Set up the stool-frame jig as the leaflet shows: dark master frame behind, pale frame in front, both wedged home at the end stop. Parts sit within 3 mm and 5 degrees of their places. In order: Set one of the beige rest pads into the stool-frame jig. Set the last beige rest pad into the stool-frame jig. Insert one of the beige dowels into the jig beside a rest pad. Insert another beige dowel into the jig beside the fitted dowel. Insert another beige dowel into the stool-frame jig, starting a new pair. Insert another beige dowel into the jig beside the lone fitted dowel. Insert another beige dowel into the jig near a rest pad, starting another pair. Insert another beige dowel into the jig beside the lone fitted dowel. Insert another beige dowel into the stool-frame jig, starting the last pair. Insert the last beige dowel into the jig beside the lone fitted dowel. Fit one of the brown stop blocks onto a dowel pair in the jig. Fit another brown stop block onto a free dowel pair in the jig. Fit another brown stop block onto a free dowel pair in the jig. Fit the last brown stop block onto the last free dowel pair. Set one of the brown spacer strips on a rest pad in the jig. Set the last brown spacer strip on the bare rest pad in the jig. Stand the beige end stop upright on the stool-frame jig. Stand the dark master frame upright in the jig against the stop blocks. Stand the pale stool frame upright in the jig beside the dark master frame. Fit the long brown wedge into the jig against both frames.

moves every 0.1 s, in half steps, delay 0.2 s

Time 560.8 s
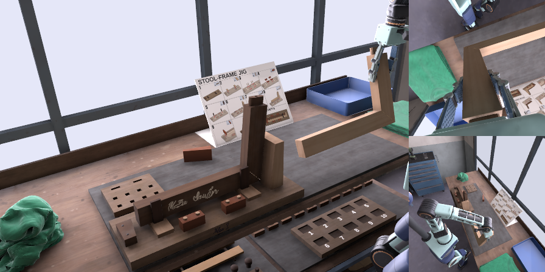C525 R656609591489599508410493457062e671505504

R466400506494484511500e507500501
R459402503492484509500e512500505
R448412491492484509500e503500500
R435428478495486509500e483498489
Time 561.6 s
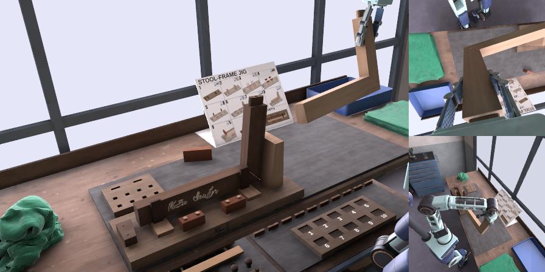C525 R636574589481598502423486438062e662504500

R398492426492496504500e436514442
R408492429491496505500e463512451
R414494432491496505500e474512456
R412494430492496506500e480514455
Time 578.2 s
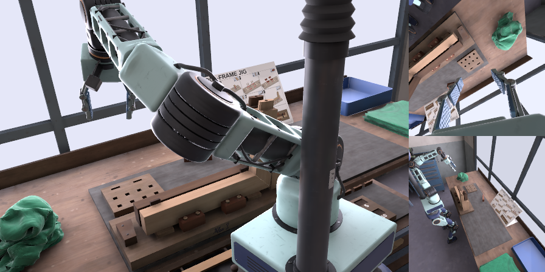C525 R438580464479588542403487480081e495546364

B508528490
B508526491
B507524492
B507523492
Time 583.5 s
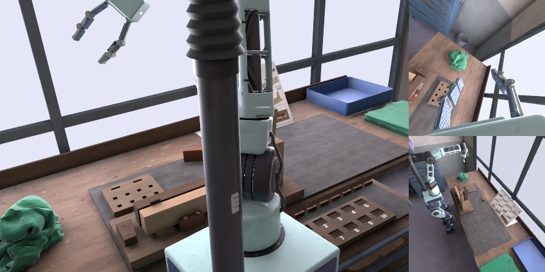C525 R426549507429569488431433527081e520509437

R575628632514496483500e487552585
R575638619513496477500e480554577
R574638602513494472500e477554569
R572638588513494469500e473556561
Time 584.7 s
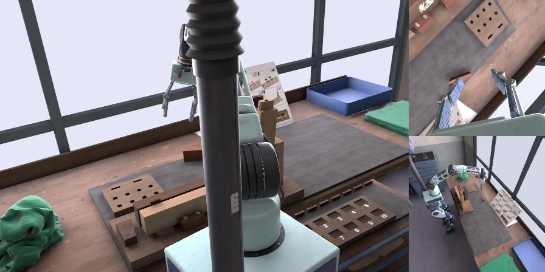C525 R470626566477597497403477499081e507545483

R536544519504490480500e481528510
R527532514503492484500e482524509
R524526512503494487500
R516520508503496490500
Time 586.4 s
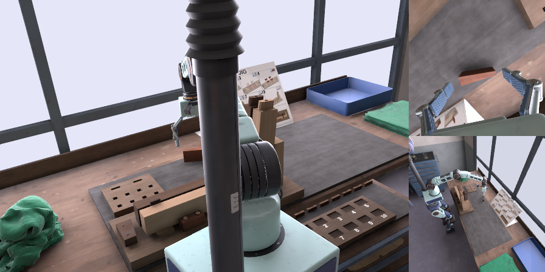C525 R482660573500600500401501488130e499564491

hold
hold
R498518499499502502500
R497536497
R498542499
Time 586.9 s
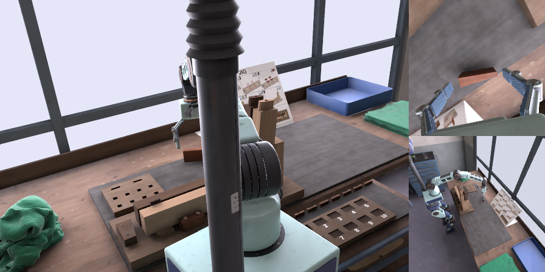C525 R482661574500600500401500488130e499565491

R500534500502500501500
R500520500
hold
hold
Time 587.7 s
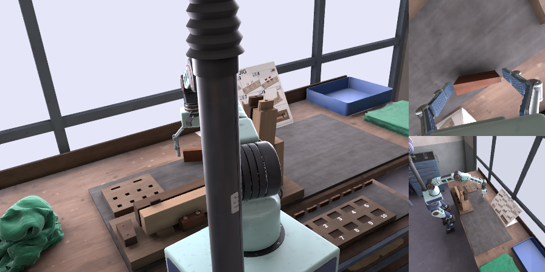C525 R482669573499600500401499489130e499569493

hold
hold
hold
hold
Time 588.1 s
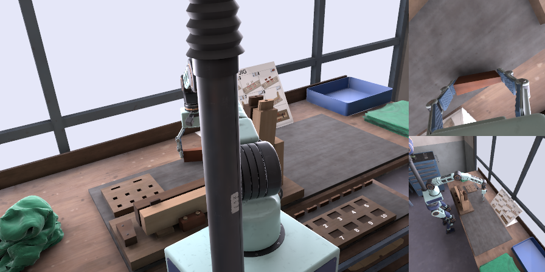C525 R482669573499600500401499489109e499569493

R498478499
R498452493500502500500
R492430472500508500500
R485424449500516500500
R475438420498524499500
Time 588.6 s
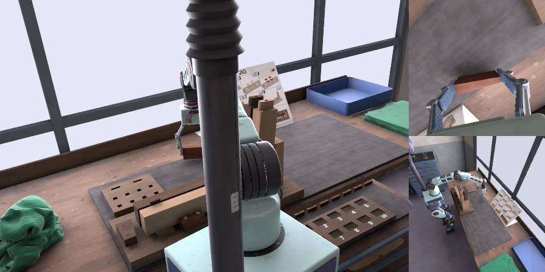C525 R482664573499600500401499489109e499565491

R467458398498530499500
R464472387498532499500
R463474384498532499500
R463478384497532500500
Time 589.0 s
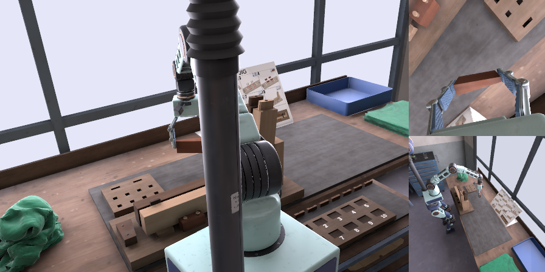C525 R476652557499600501400499506109e496543479

R464478387497532500500
R464476387496532499500
R464476387498532499500
R464478387498534499500
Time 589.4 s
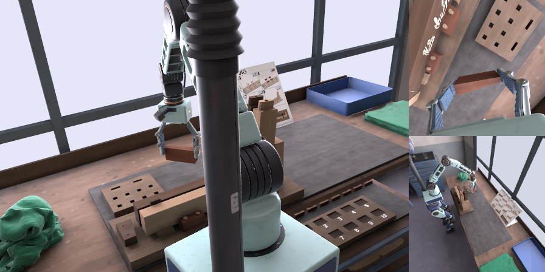C525 R469647535499600502404499527109e492527462

R464478387498532499500
R465478388497532500500
R464478387497532500500
R462478389498532499500
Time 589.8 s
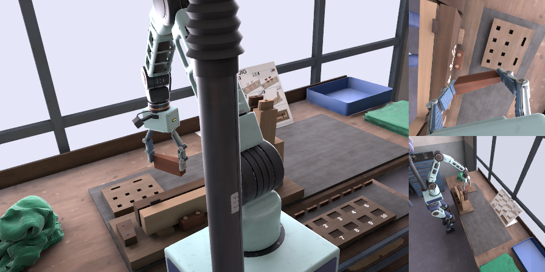C525 R461642510499600502414499551109e490516444

R461478387498532499500
R464476387497532500500
R464478390497532500500
R464490393498532499500
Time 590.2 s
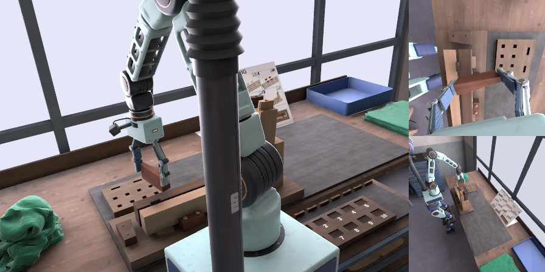C525 R452637482500600502431499573109e493509428

R466506400498530499500
R474532422497524500500
R484556448497516500500
R492562475
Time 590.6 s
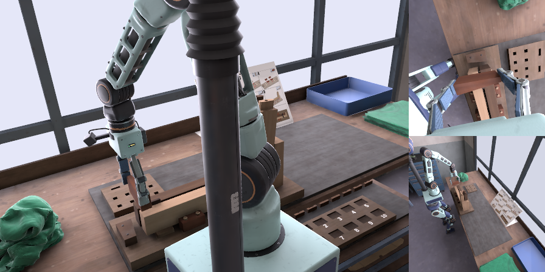C525 R445635458500600501450499587109e498507418

R496556492
R501546498
R500542500
R500528500
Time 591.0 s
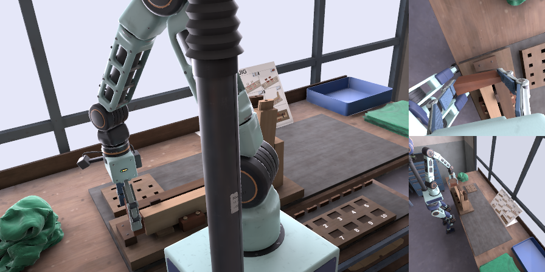C525 R443647451501600500456500590109e489509421

R500518500
hold
hold
hold
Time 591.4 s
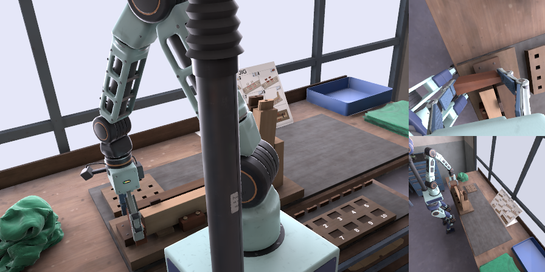C525 R443654451500600500456500590109e484512423

hold
hold
R510500503502502501500
R519502508
R515508507
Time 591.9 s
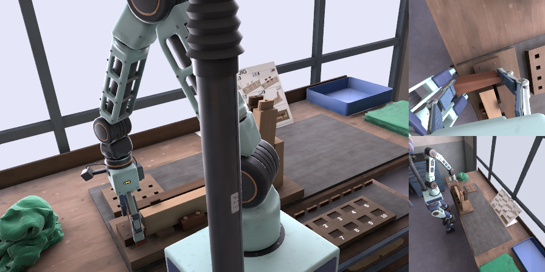C525 R443654451500600500456500590109e483512423

R506516505
R502524501
R499528502
R495526509
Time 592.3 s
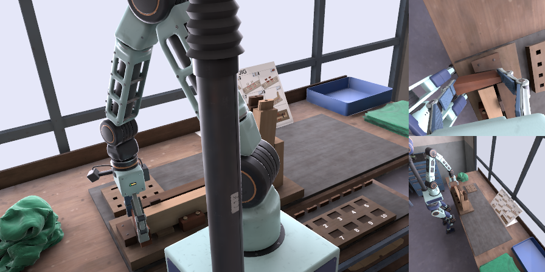C525 R446657452500600501457499590109e484512424

R492520516
R488510527
R485502531
R487502528
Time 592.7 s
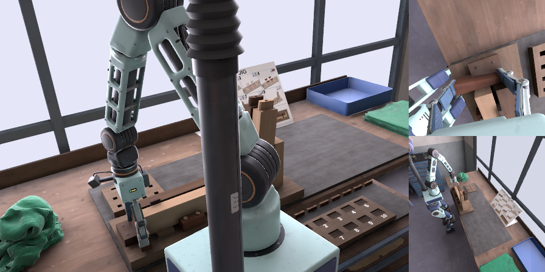C525 R444662455500600501457499590109e478515428

R492502522
R493500518
R493500515
hold
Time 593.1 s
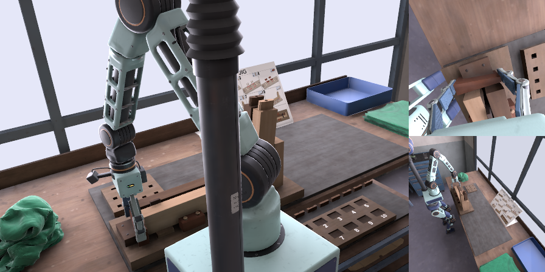C525 R442662460499600500457499590109e477517431

R499500504
hold
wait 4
R500500500500500500515
hold
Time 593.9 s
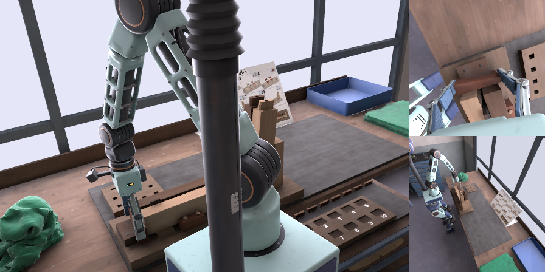C525 R441662461500600500457499590109e476517431

R500500500
hold
R500490500
R500472500
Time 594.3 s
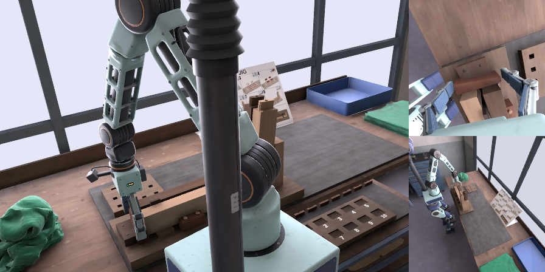C525 R441662461499600500457499590124e476517432

R500454500
R498442499
R498424499
R500406500
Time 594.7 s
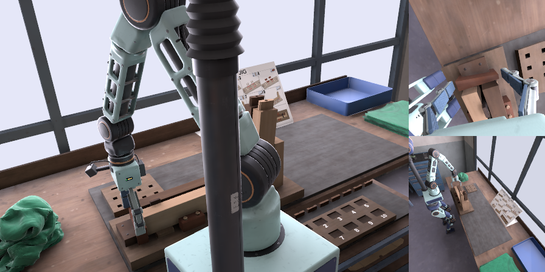C525 R441658461499600500457499590124e480514429

R500394500
R500388500
R500402500
R499426502
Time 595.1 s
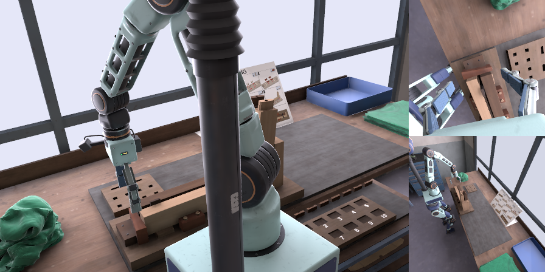C525 R441640461499600501457499590124e493508421

R499454502
R500482500
hold
hold
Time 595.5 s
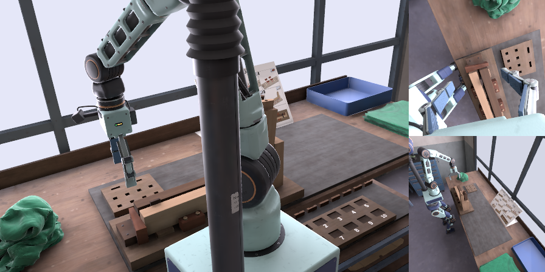C525 R441620461499600501457499590124e503505416

hold
hold
hold
hold
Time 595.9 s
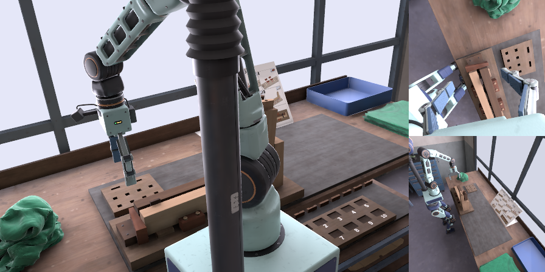C525 R441619461500600501457499590124e503505416

hold
hold
hold
hold
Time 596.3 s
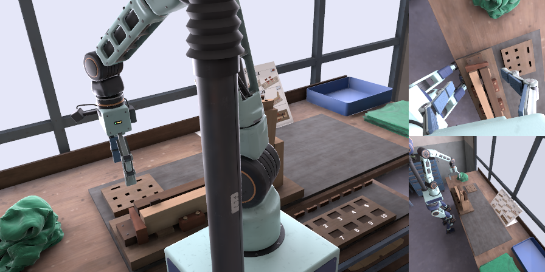C525 R441619461500600501457499590124e503505416

hold
hold
hold
hold
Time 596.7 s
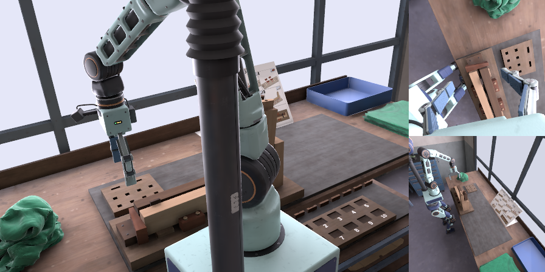C525 R441620461500600501457499590124e503505416

done
